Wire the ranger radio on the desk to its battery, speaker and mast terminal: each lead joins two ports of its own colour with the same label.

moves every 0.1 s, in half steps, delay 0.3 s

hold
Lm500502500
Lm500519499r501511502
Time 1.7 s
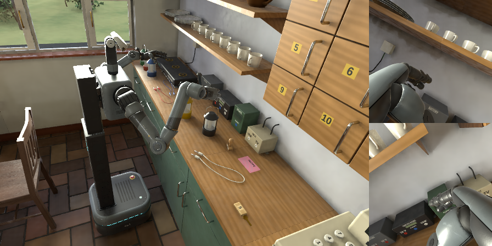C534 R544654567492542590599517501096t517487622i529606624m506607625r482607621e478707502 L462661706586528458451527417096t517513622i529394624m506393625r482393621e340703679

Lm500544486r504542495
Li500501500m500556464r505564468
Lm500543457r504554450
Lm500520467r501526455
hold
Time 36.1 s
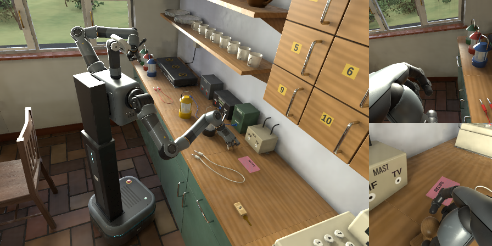C534 R588731545532590531557509418029t517515608i527578609m506544575r487540567e490710495 L420660682532591525573492432013t517474607i526433609m506456575r487460567e336610647

Rt500503500i500499500
Rt500496499i500499498r500500499
Rt501498498i500497497m500500497r500500497
Rt501500498i500494497
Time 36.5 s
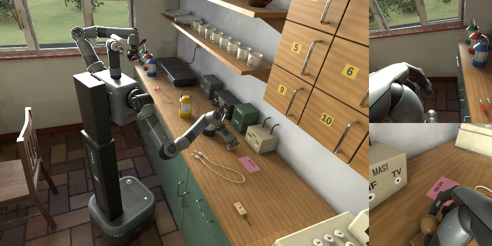C534 R588731545532590531557509418014t517525608i526567610m506544575r487540567e490710495 L420660682532591525573492432013t517474607i526433609m506456575r487460567e336610647

Rt501503499i500496499m500500497r500500497
Rt501506499i500495499m500500497r500500497
Rm500500497r500500497
Rt500505499i499493499m500500497r500500497
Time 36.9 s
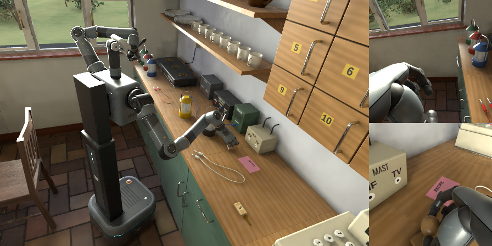C534 R588731545531590531557509418016t517522607i526565608m506544572r487540565e490710495 L420660682532591525573493432013t517474607i526433609m506456575r487460567e336610647

Rm500500497r500500497
R503488495i499493498m500500497
R508470488498498501500m500500497r500501497
R519466469
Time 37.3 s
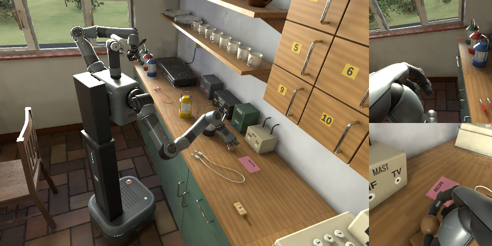C534 R588731545532590531557509418014t517524608i526566609m506544568r487540561e490710495 L420660682532591525573492432013t517474607i526433609m506456575r487460567e336610647

R533480442m500500497e503480482
R545492422m500501498r500501499e500478477
R549498417e499482480
R549500417e502482483
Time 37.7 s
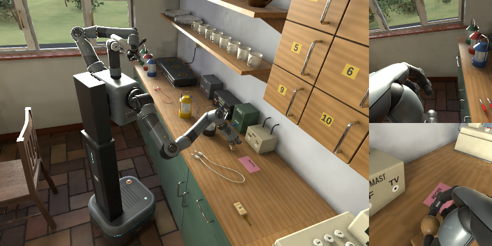C534 R591726540531590531558509419014t517524608i526566609m506544565r487541558e491709494 L420660682532591525573492432013t517474607i526433609m506456575r487460567e336610647

R549498417
R547498418
R547498418
R547498418
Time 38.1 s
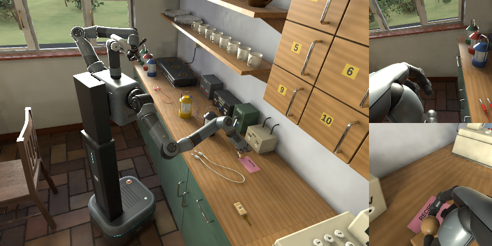C534 R603726519530590531558509419014t517524608i526566609m506545564r487542557e492703490 L420660682532591525573492432013t517474607i526433609m506456575r487460567e336610647

R549498417e519474498
R549500417e523470500
R550498419e529470507
R542506431e527476511
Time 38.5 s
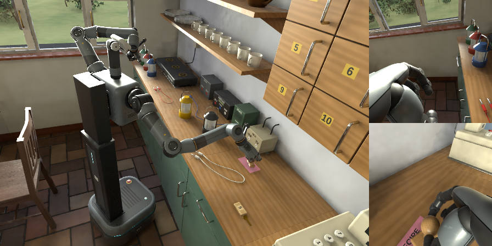C534 R613726500530590532558509419014t517524608i526566609m506545564r487542557e496698489 L420660682533591525573492432013t517474607i526433609m506456575r487460567e336610647

R530516448e521484514
R518522468
R508524488
R502518499
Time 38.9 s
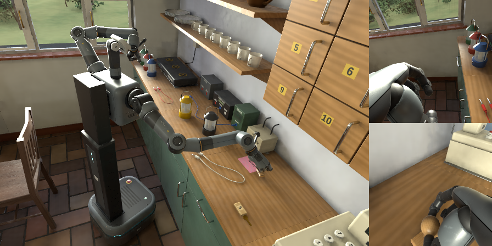C534 R622727485530590532558509419014t517525608i526566609m506545564r487542557e502693491 L420660682533591525573492432013t517474607i526433609m506456575r487460567e336610647

R498508501
hold
R500500500499500498500
hold
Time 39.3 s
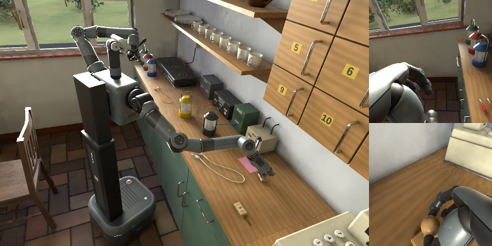C534 R623731483530590531558509419014t517525608i526566609m506545564r487542557e503693493 L420660682532591525573492432013t517474607i526433609m506456575r487460567e336610647

hold
Rt501502499i500496498
Rt500500501i500499500
Rt500499500i500501500
Rt500498500i500501500
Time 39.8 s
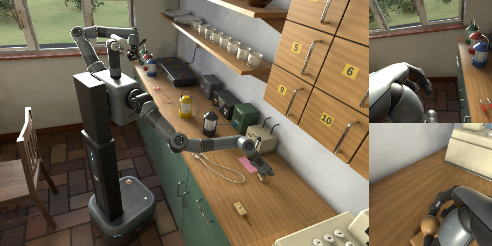C534 R623731483531590531558508419014t517525608i526566609m506545564r487542557e502694492 L420660682532591525573492432013t517474607i526433609m506456575r487460567e336610647

Rt500497500i500502500
Rt500497500i500502499
Rt500491500i501510499m500499504r500499503
Rm500500506r500499505
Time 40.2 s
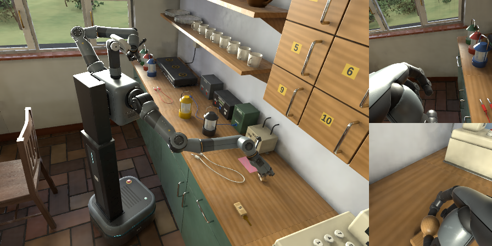C534 R623731483531590531558508419017t517523608i526568610m506545564r487542557e502694492 L420660682532591525573492432013t517474607i526433609m506456575r487460567e336610647

Rt501495500m500500506r500499505
Ri500502500m500500506r500499506
Rm500500505r500499505
R500498500m500499504
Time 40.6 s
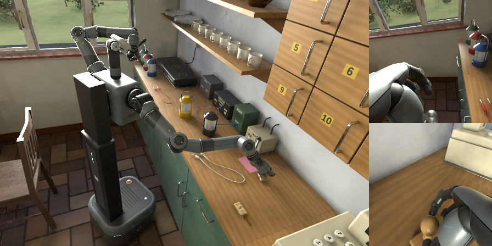C534 R623731483531590531558508419028t516516608i527576609m506544567r487541560e502694492 L420660682532591525573492432013t517474607i526433609m506456575r487460567e336610647

R498486501m500500503r500500502
R498470501
R500452500
R500434500
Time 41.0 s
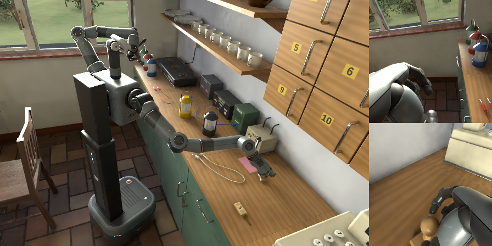C534 R623731483531590531558508419030t517515608i527578609m506544574r487540566e502693492 L420660682532591525573493432013t517474607i526433609m506456575r487460567e336610647

R500442500
R500472500
hold
R500500500
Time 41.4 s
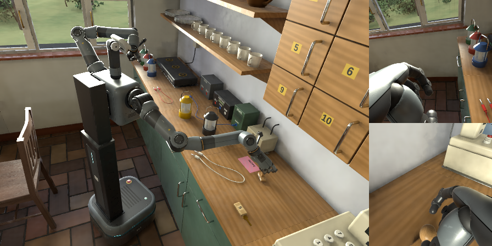C534 R623721483531590531558508419030t517515608i527578609m506544575r487540567e503691491 L420660682532591525573493432013t517474607i526433609m506456575r487460567e336610647

hold
hold
R493496501498492501500t500505499i500494500
R487490503500482503500t500511499i499489500
